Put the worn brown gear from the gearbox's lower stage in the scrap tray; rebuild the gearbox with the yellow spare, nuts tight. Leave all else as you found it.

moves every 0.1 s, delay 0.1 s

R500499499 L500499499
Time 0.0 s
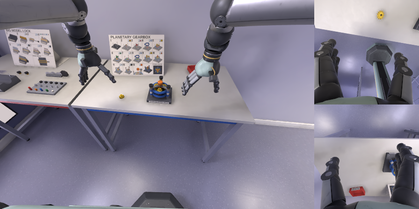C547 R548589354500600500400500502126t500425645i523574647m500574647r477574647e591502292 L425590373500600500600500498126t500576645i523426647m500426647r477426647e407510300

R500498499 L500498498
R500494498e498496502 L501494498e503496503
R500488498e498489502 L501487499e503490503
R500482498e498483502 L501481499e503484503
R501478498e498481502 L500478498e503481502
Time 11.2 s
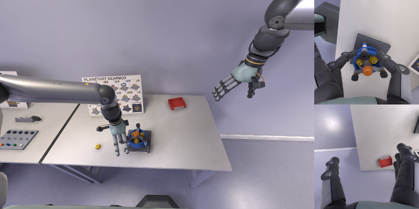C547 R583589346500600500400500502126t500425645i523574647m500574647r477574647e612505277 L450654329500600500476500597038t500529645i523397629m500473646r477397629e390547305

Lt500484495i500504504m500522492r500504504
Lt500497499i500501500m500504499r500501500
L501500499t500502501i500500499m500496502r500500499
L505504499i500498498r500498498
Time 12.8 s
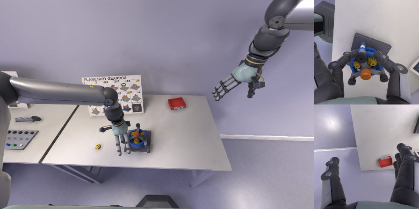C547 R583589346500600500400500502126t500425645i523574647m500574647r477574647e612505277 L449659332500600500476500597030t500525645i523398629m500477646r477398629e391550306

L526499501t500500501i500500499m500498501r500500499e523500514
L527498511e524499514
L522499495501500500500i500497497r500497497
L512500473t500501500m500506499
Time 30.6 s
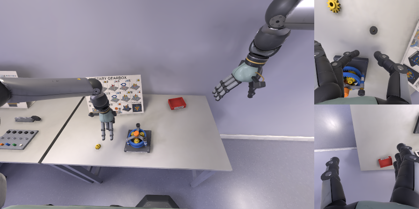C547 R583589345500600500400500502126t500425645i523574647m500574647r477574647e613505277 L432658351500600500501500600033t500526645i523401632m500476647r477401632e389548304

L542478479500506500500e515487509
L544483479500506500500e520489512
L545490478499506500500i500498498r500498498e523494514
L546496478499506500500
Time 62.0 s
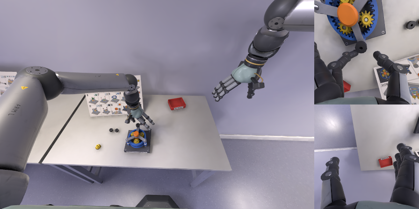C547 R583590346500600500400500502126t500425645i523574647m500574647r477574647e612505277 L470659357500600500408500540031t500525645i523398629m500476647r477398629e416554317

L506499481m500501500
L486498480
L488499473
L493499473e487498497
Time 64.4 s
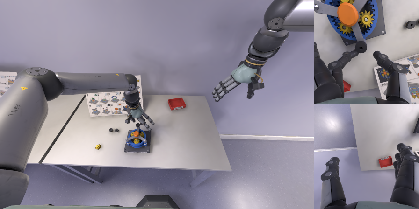C547 R583590346500600500400500502126t500425645i523574647m500574647r477574647e612505277 L470659356500600500408500540031t500525645i523398629m500476647r477398629e416554317

L506499481
L486498480
L487499473
L492499473m500499500
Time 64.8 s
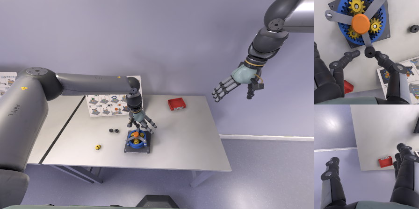C547 R583591345500600500400500502126t500425645i523574647m500574647r477574647e613505277 L470659348500600501408499540032t500527646i523398629m500477647r477398629e412555316

L480500491t500497499
L473500510
L493499517
L513499518
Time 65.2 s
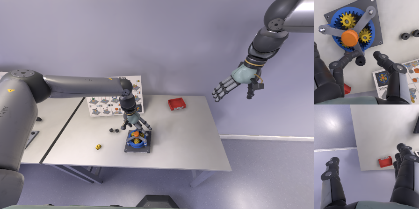C547 R583590346500600500400500502126t500425645i523574647m500574647r477574647e613505277 L466659350500600500409500540031t500525645i523398629m500476647r477398629e408555315

L511499523
L505499523m500504499
L518500504m500506499e521499506
L526499487
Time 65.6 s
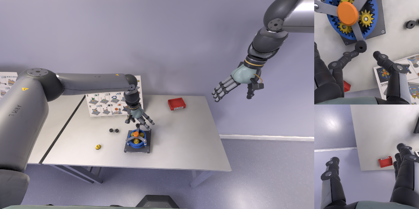C547 R583591345500600500400500502126t500425645i523574647m500574647r477574647e612505277 L470659356500600500408500540030t500524645i523398629m500476647r477398629e416555317

L506498482m500501500
L486499480
L487500474
L493500475
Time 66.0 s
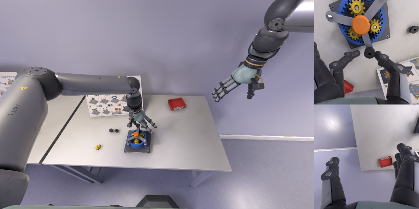C547 R583590345500600500400500502126t500425645i523574647m500574647r477574647e613505277 L470659348500600501408499540031t500526645i523398629m500478647r477398629e412555316

L481499493
L473499510
L492499516
L512500517
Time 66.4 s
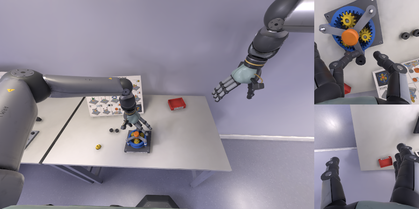C547 R583590346500600500400500502126t500425645i523574647m500574647r477574647e613505277 L464659350500600500408500540030t500525645i523398629m500477647r477398629e408555315

L511499522
L506499523
L517500505m500505499
L525500488e518501506
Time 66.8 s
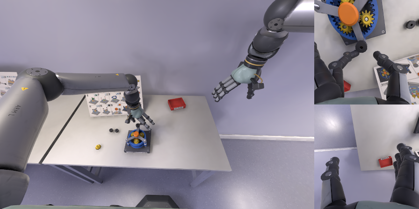C547 R583591345500600500400500502126t500425645i523574647m500574647r477574647e612505277 L470659356500600500408500540030t500525645i523398629m500477647r477398629e416556317

L503499482m500501500e498498499
L482498485e481498495
L482499490e485498496
Le497500499
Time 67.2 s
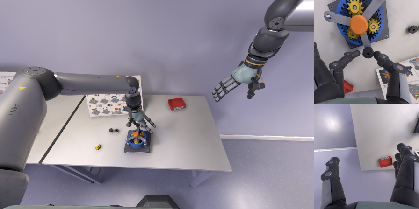C547 R583590345500600500400500502126t500425645i523574647m500574647r477574647e613505277 L469658351500600501408500540029t500525645i523398629m500477647r477398629e412554317

hold
hold
hold
hold
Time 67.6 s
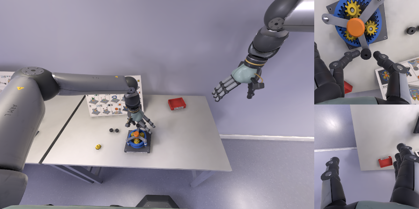C547 R583590345500600500400500502126t500425645i523574647m500574647r477574647e612505277 L469658351500600500408500540029t500525645i523398629m500477647r477398629e412554316

L500499499
L500499500
hold
L500499499
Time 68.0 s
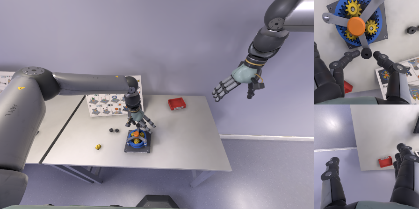C547 R583590345500600500400500502126t500425645i523574647m500574647r477574647e613505277 L469658352500600500408500540029t500525645i523398629m500477647r477398629e412554317

hold
Lm500501500
Lt500496500m500504500
Lt500495500m500505500
Lm500505500
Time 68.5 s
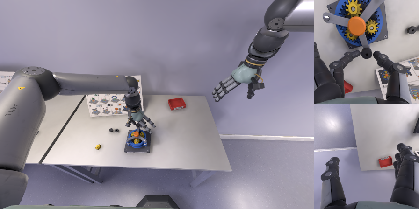C547 R583590345500600500400500502126t500425645i523574647m500574647r477574647e613505277 L469658351500600500408500540026t500523645i523398629m500479647r477398629e412554317

Lt500495500m500505500
Lt500499500m500503499
Lt500496498i500502502m500508497r500502502
Lt500493497i500505505m500513495r500506505
